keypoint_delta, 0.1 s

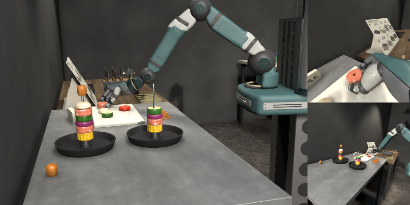R -231 321 1479, -61 63 -48, -61 0 79, 29, tips 15 15 124, 15 75 126, 6 44 66. Base. Camera 1200, -1 21 98, 100 3 0

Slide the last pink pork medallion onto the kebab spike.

R503473494493499510510499486t501510499i501490499m500500498 B500500500
